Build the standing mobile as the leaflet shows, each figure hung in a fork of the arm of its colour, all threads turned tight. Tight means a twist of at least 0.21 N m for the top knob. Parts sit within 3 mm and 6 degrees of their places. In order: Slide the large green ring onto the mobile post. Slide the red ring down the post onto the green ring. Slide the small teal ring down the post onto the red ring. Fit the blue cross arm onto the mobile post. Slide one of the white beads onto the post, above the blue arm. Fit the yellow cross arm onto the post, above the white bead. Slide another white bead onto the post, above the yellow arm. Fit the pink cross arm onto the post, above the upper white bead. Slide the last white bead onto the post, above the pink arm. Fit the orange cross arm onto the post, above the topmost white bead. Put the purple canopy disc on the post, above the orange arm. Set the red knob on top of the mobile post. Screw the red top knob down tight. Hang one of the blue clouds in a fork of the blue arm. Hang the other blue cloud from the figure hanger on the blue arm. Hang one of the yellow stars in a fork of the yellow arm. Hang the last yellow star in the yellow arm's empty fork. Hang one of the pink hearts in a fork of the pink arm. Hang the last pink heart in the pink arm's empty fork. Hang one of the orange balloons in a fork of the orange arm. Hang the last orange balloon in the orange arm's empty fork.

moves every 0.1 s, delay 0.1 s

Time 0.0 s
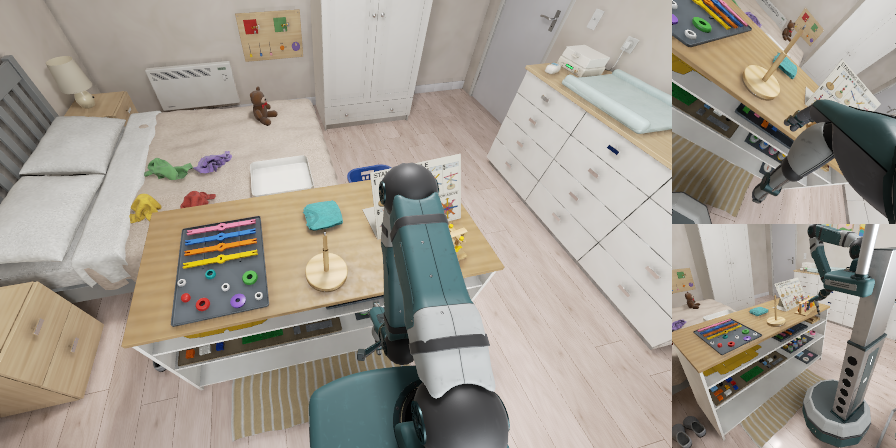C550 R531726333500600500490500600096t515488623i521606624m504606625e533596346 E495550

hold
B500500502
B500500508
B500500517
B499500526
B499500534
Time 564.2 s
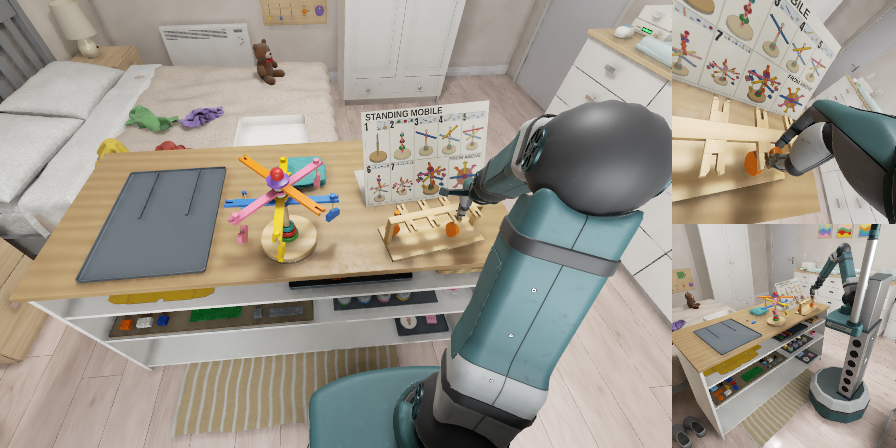C550 R588656391501600502537497593005t515530624i516556626m507543571e556544302 E494550

R500499500
R500497500
R500496500
R500496499
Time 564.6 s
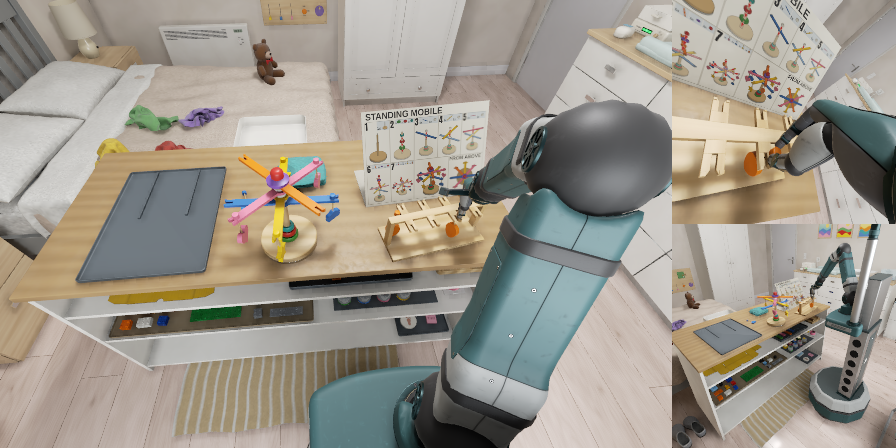C550 R588656391501600502537497593005t515530624i516556626m507543569e556544301 E494550

R501498495500501500500
R503499489
R505498483500502500500
R506496480500503500500
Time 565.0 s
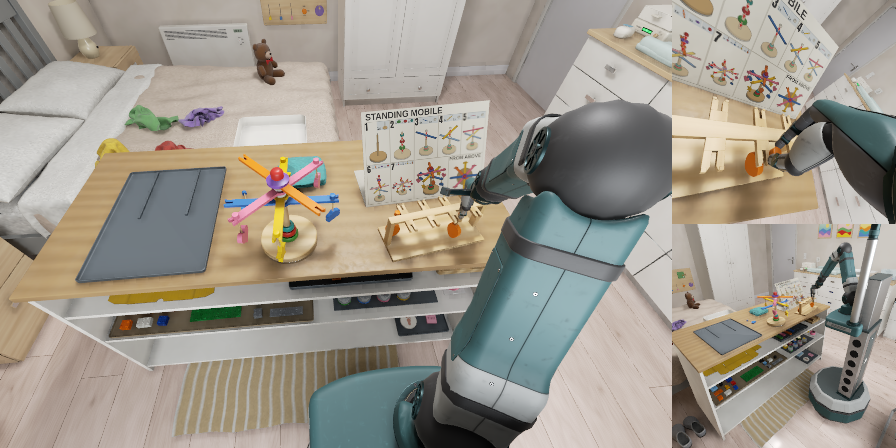C550 R589655389501600502538497592005t515530624i516556626m507543569e556543300 E495550

R506489478500503500500
R506480475500503500500
R503468474500503500500
R497458477
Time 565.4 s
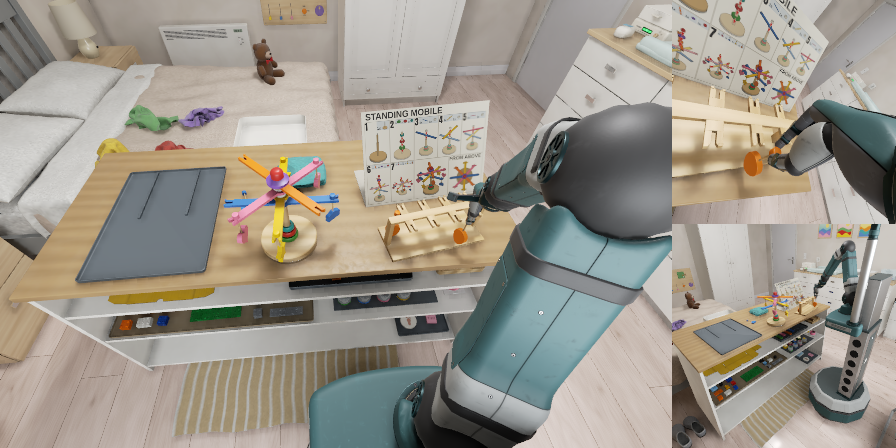C550 R591651380501600503542497591005t515530624i516556626m507543569e554540291 E494550

R487454487499499500500
R476456498499495500500
R466462509499491500500
R459468518499489500500
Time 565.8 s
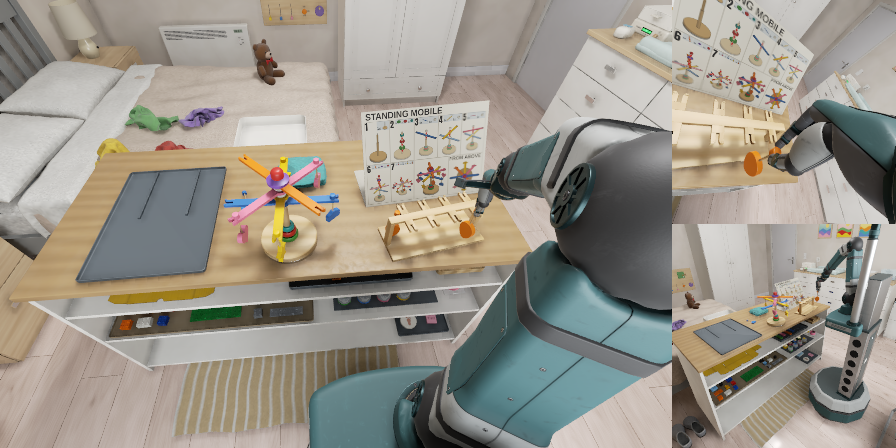C550 R586633375501600503541497591005t515530624i516556626m507543569e547535276 E495550

R454473523500488500500
R452476526500488501500
R450478528500488501500
R450480529500488501500
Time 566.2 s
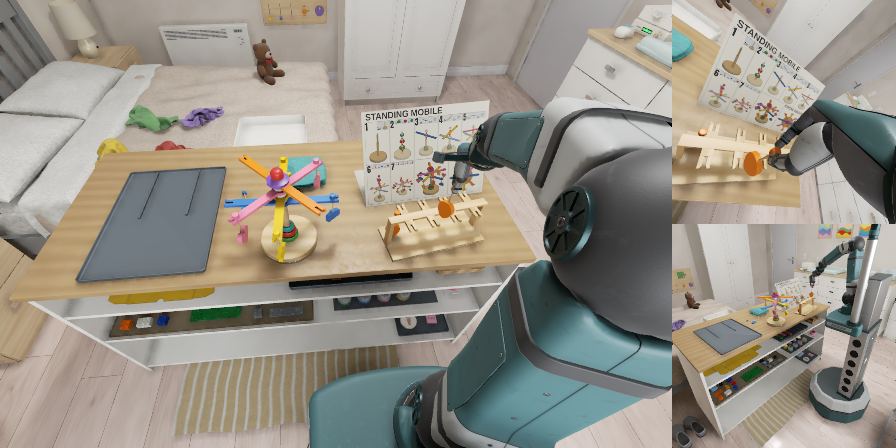C550 R569621382501600502525497597005t515530624i516556626m507543569e544535274 E494550

R449482530500488500500
R449484530500488500500
R449484530500489501500
R449484529501490501500
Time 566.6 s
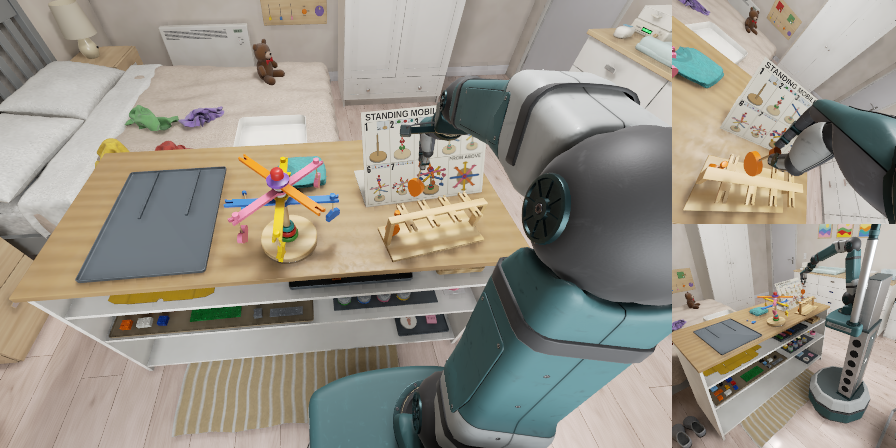C550 R550613394501600502508498600005t515530624i516556626m507543569e543536280 E494550

R448485528501490501500
R448486528501490500500
R448486527500490500500
R448486527500491500500
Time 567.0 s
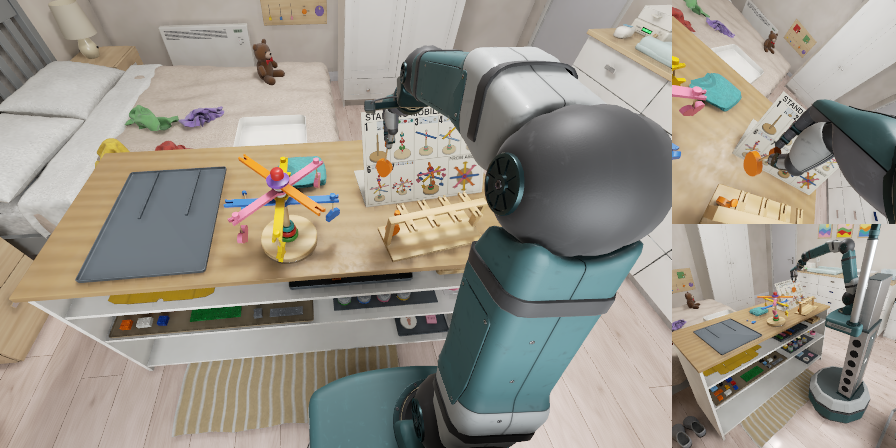C550 R530607406500600502494498600005t515530624i516556626m507543569e540538289 E494550

R447488525500491501500
R446489524501491501500
R445490522501491501500
R445492521501492501500
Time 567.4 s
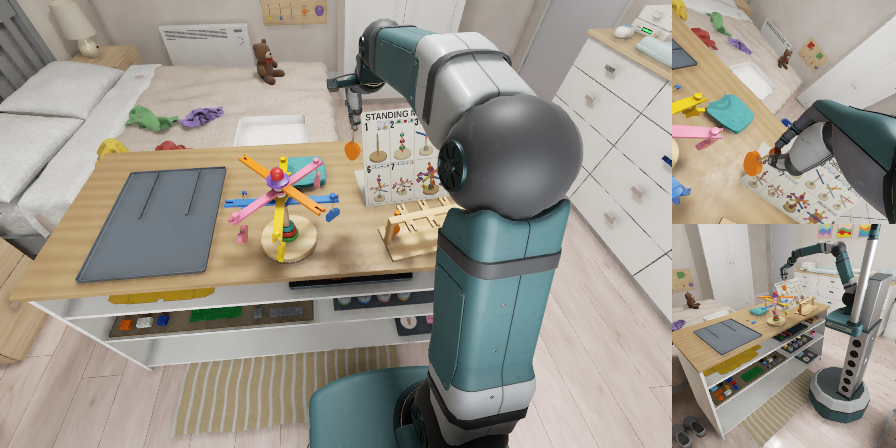C550 R509602416500600502481498598005t515530624i516556626m507543569e535543300 E494550

R444495518500492501500
R443498516500492500500
R442501512501491500500
R442505510501491500500
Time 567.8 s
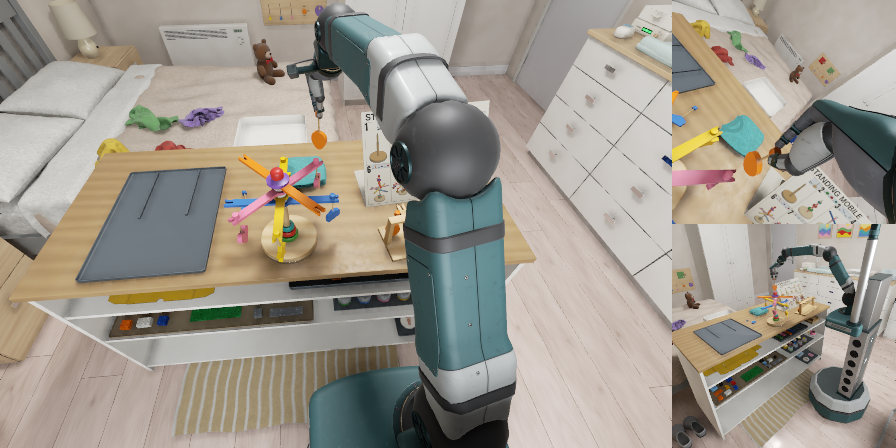C550 R487600424499600502470498595005t515530624i516556626m507543569e527550312 E494550

R443510507500492501500
R443515504500493501500
R445521500500492501500
R448525496501492500500
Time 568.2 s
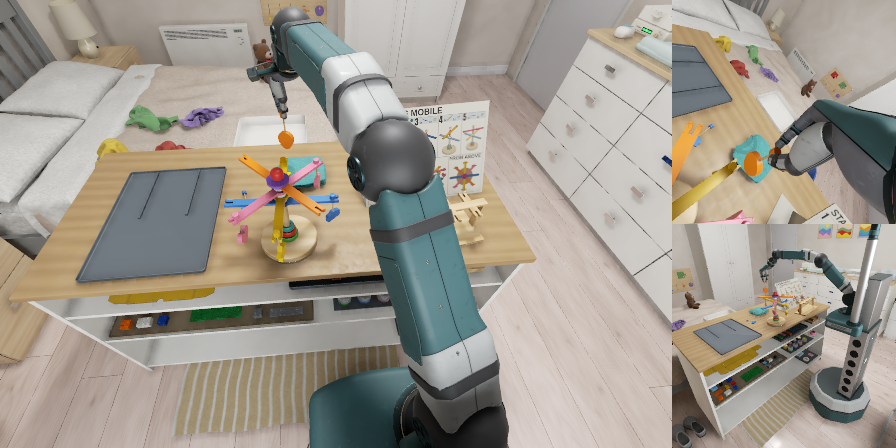C550 R464603427499600502459498591005t515530624i516556626m507543569e516561321 E494550

R451529494501493500500
R454532493500494501500
R465531493500495501500t500505499i501493498m500500499
R481526493
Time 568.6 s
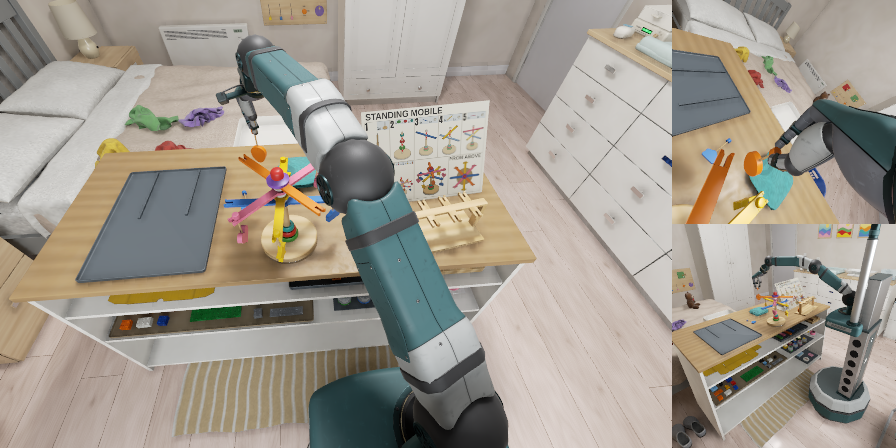C550 R444615425499600502450498586005t515530624i516556626m507543569e507570325 E494550

R494517495
R500508498
hold
hold
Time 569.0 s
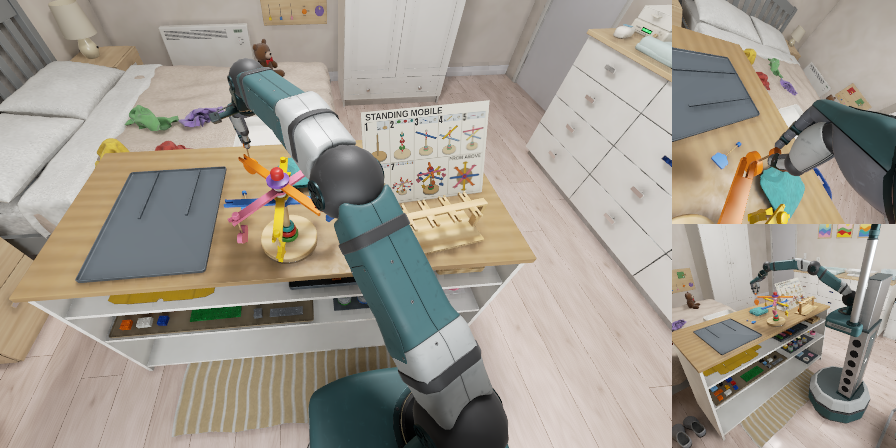C550 R439623424499600502448497585005t515529625i516555626m507543568e505571324 E494550

R500499499
hold
hold
R494499494500498500500
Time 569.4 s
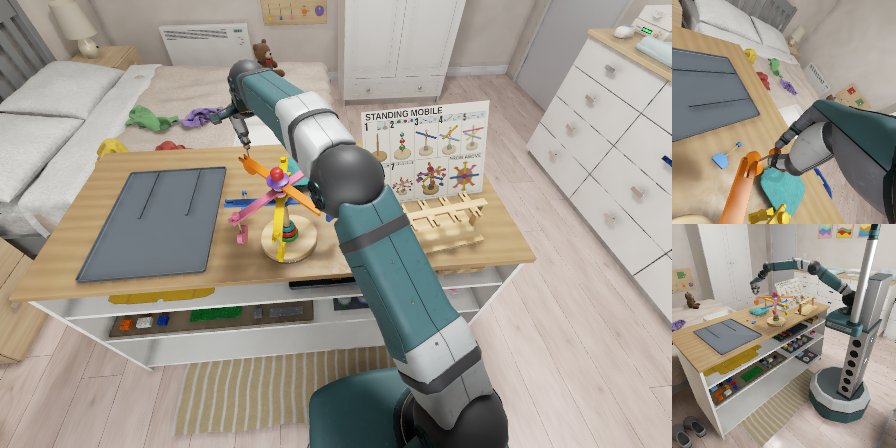C550 R439623423498600502448497585005t515529625i516555626m507543568e505571324 E494550

R489499488500497500500
R489499483500497500500
R494500483500498500500
R501500487
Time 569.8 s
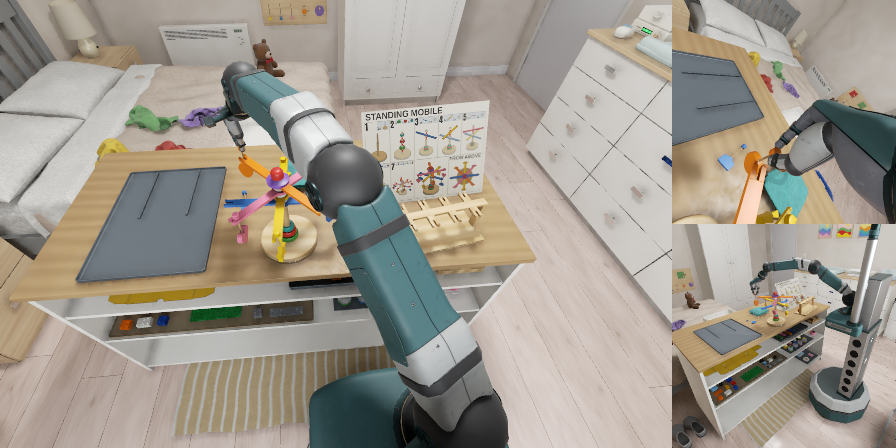C550 R436623419499600502445497584005t515529625i516555626m507543568e504569322 E495550

R505500490
R507500492
R508501492
R508500493
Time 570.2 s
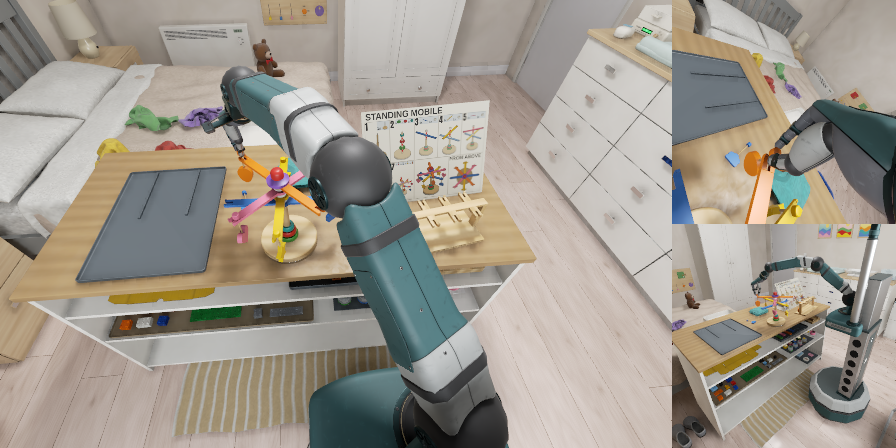C550 R437623415499600502445497583005t515529625i516555626m507543568e506563318 E494550

R507500494
R504502497
R502503499
R500503500
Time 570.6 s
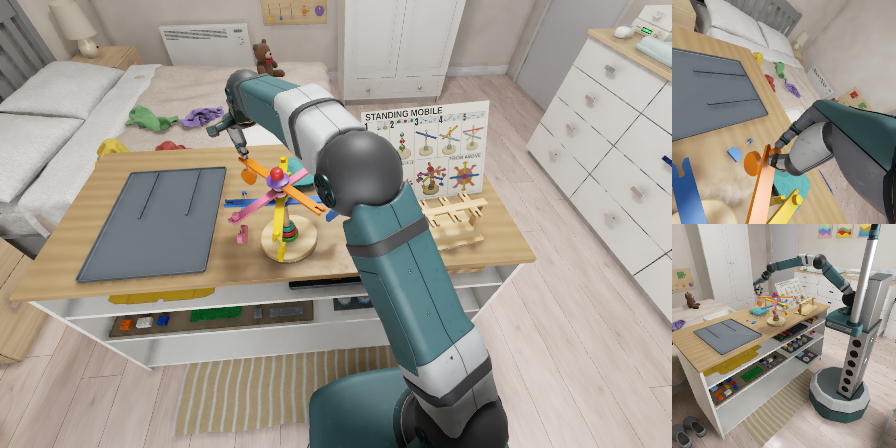C550 R440623413499600503445497583005t515529625i516555626m507543568e508560316 E494550

R500502500
hold
hold
hold
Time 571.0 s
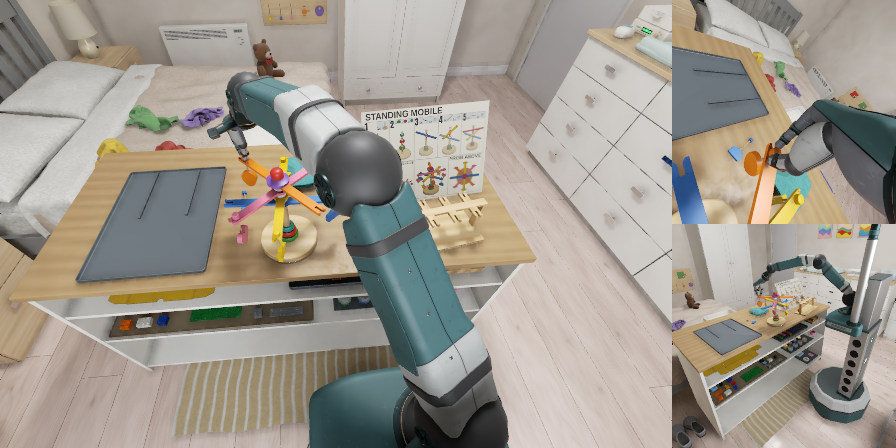C550 R440624413499600502445497583005t515529625i516555626m507543568e508560316 E495550

Rt500503499i500497499
Rt499500500i500499500
Rt500498500i500502500
Rt500496500i500504500
Rt501492500i499514499m500500502
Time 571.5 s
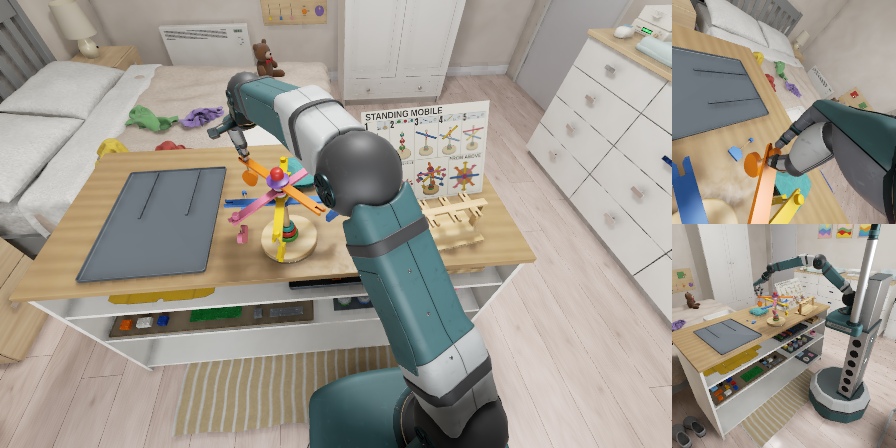C550 R440624413499600502445497583007t515528625i516556627m507543568e508560316 E494550

Rm500499503
Rt500499500i499508499m500499504
Rt500505500i500501500
Rm500500502
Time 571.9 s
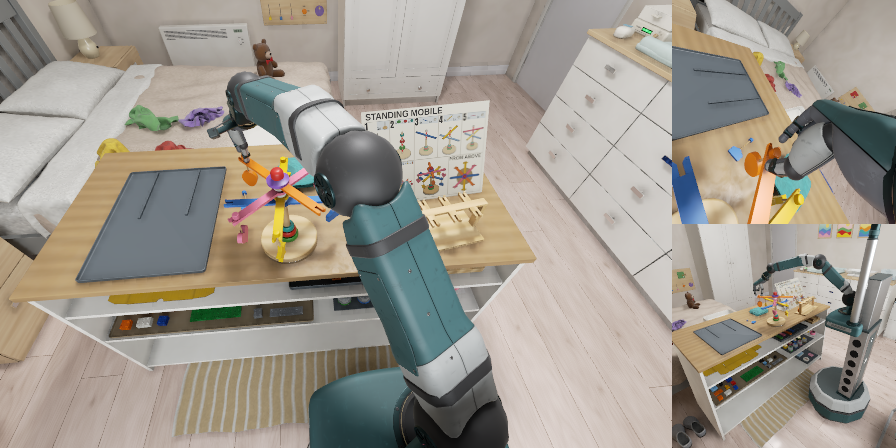C550 R440624413499600502445497583018t515522625i515568626m507542571e508560316 E494550

Rm500501502
hold
hold
Rm499500501
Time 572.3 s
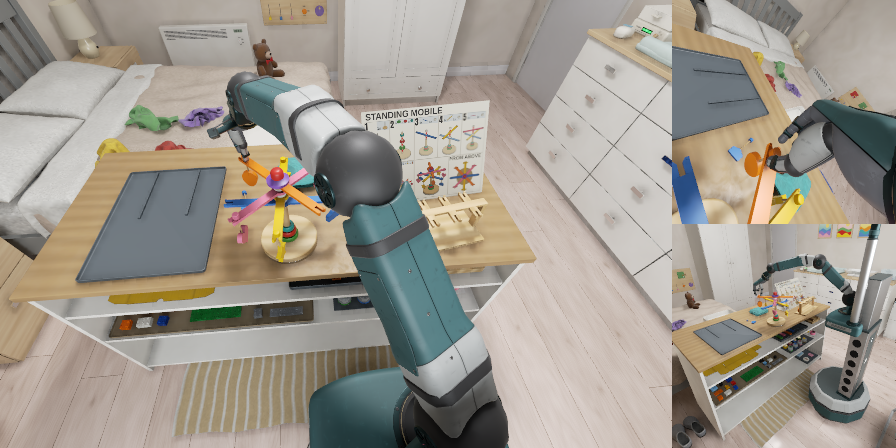C550 R440624413499600502445497583014t515527625i516567626m507543573e508560316 E494550

hold
hold
hold
hold
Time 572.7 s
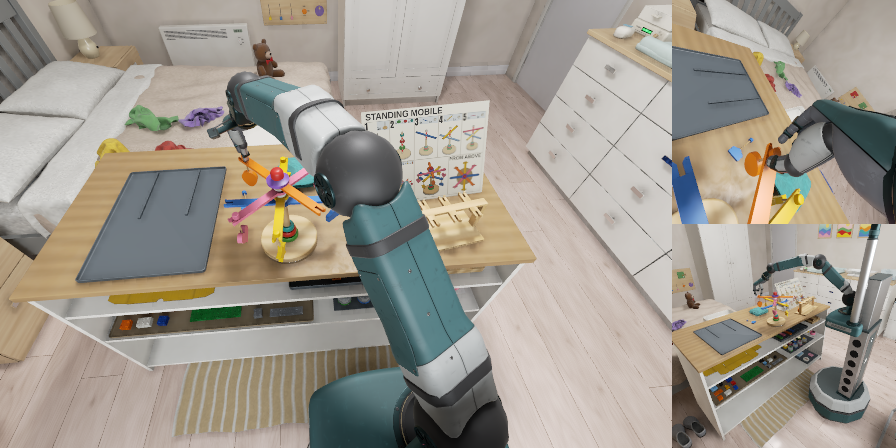C550 R440624413499600502445497583013t515527625i516567626m506543574e508560316 E494550

hold
R501489499
R502479498
R502475498
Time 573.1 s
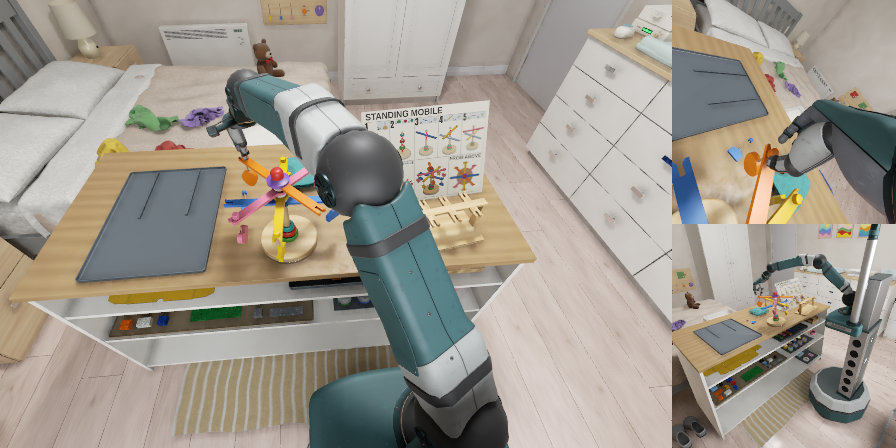C550 R440622412499600502445497583013t515527625i516567626m506543574e508560316 E495550

R505481499499499498500t500497500i500503500
R514491498498498496500
R526500495497498494500
R539505492497497492500
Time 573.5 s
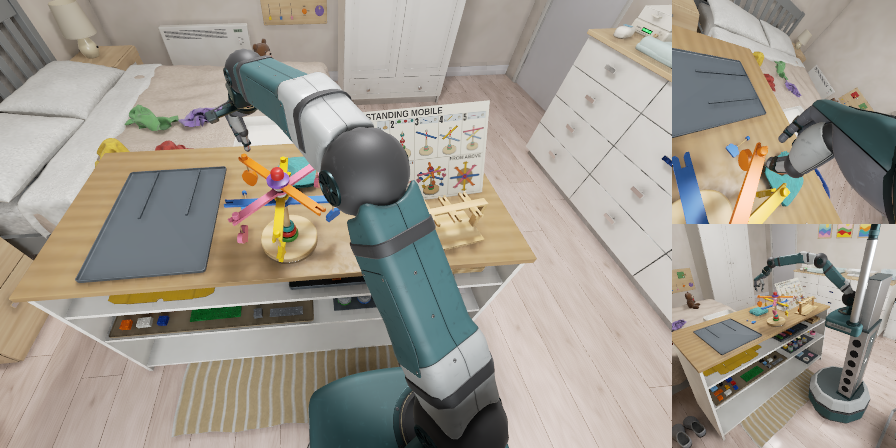C550 R444616411503600501444501583017t515525625i516570626m506543574e510559315 E495550

R548507491496496490500
R554508490495496489500
R555509490494496490500
R555509490493497490500
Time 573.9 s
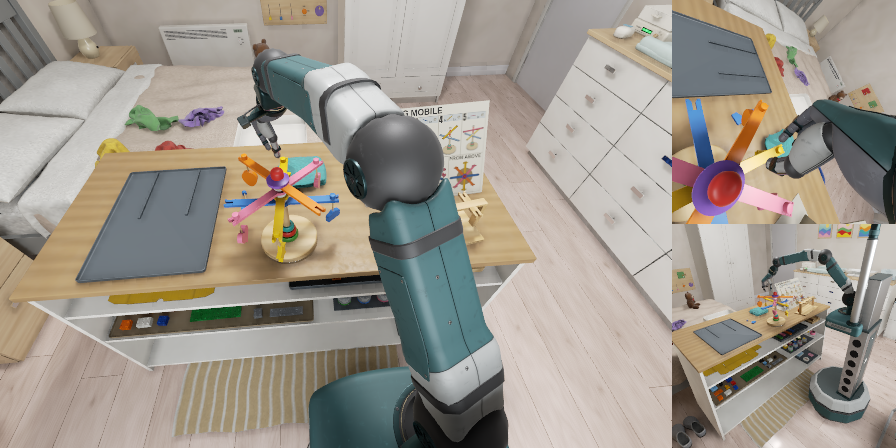C550 R464618407516599496440513579018t515524625i516570626m506543574e516553311 E495550

R555509490493497490500
R556509490493497491500
R556510491492497492500
R556512491492497492500
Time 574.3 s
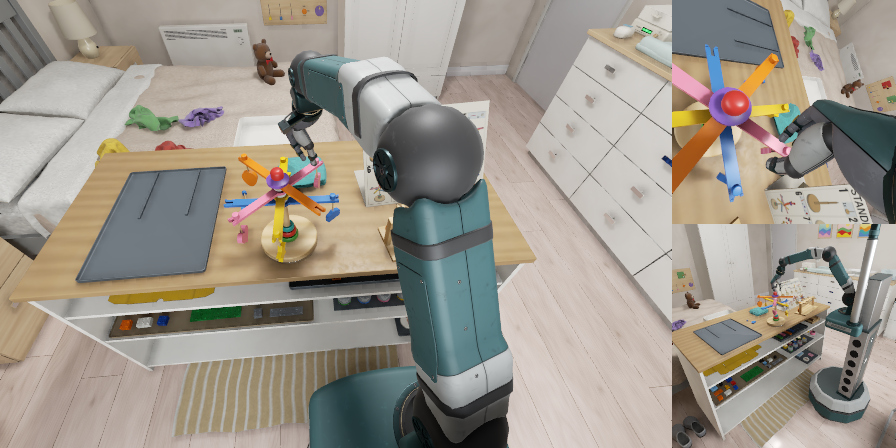C550 R486622402528595488439528575018t515524625i516570626m506543574e523549309 E495550

R556513491491497493500
R556514491491497493500
R556516492491497494500
R555519493490497495500
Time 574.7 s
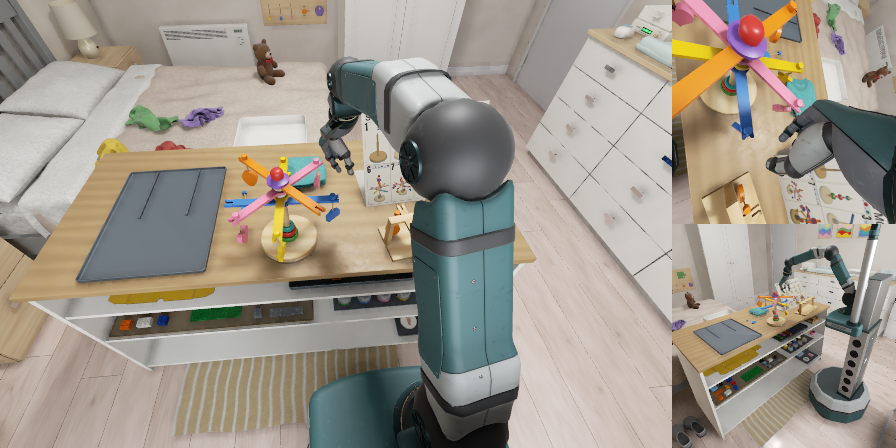C550 R509627398538590478440542568018t515524625i516570626m506543574e530548309 E494550

R553521494490497496500
R552524495490497497500
R550527496490497497500
R544531497491497498500
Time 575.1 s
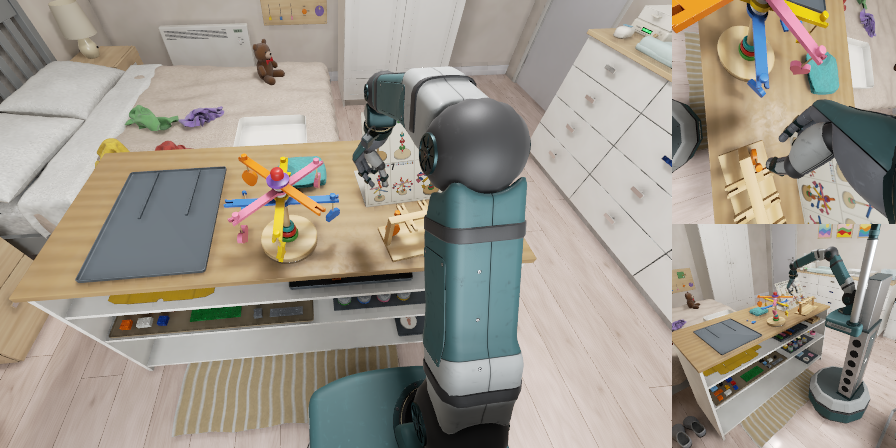C550 R531636395544584468440554559018t515524625i516570626m506543574e536550313 E495550

R536533497492497499500
R522530498
R509524499498499500500
R501514500
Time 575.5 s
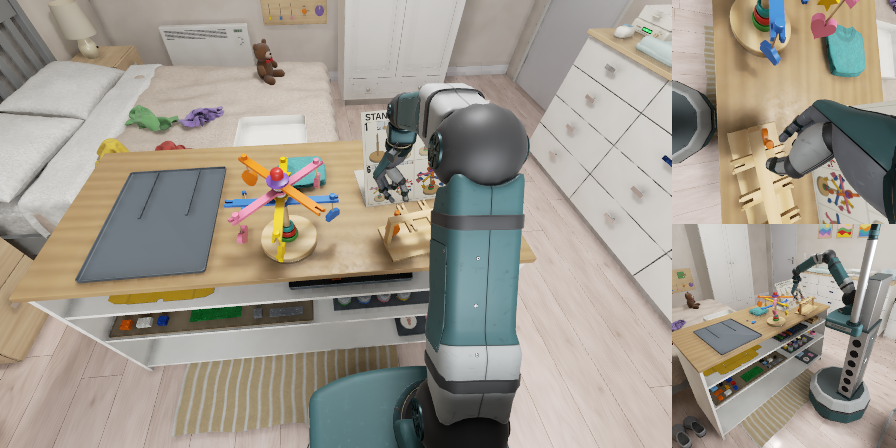C550 R543649394546580462439560551018t515524625i516570626m506543574e540555320 E494550

hold
hold
hold
R500502500498502500500
R500505500495504500500
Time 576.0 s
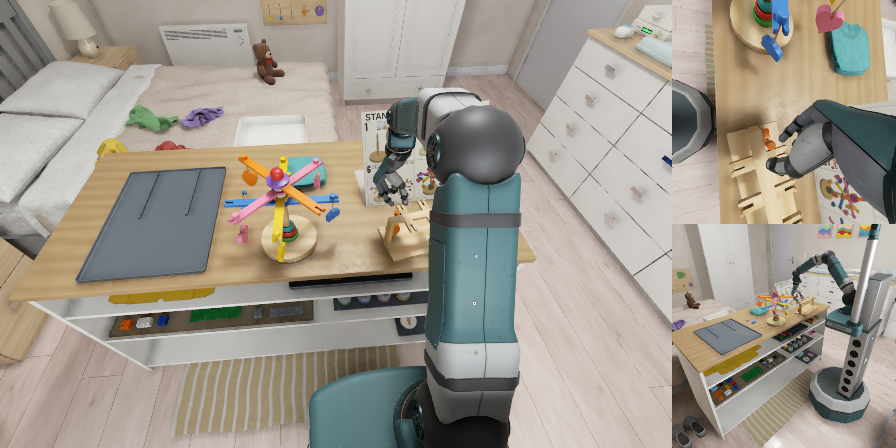C550 R544651394546580461439560551018t515524625i516570626m506543574e541556321 E494550

R500509501492505500500
R500511501491505500500
R501511501493504500500
R501511500496503500500
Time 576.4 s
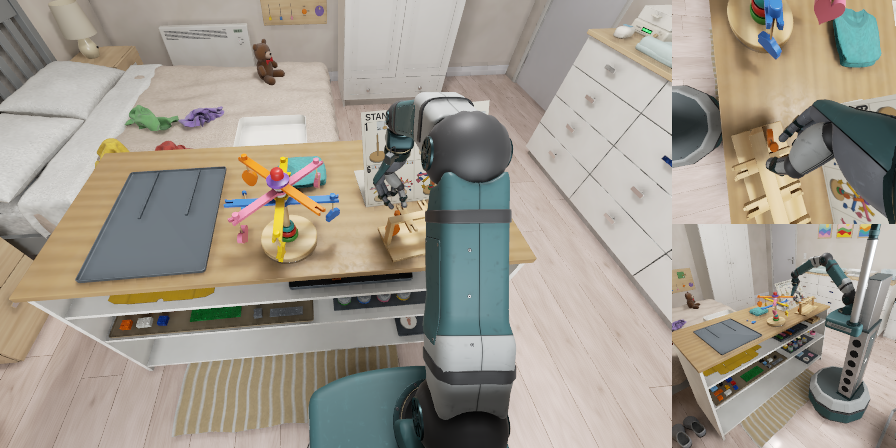C550 R543654394544575451442565549018t515524625i516570626m506543574e541561326 E494550

R500510500
R500510500499500500500
R500510500
R500509500500500500500
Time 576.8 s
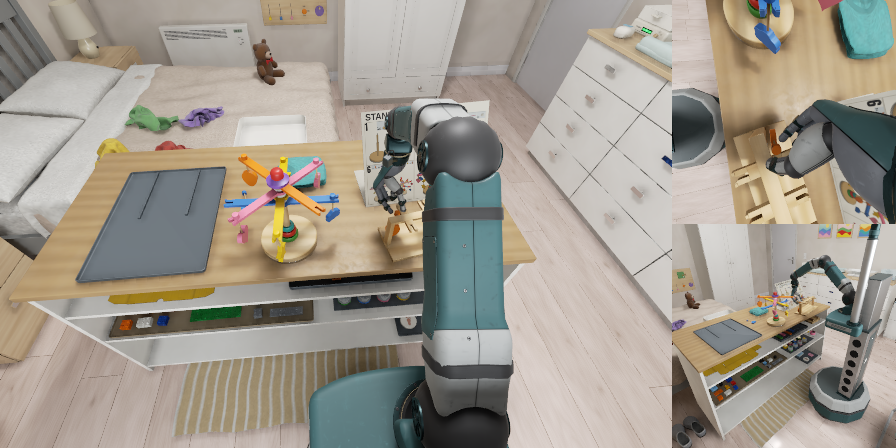C550 R544658394543573447443567547018t515524625i516570626m506543574e541564329 E494550

hold
hold
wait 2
R499500500t500507500i499493500
hold
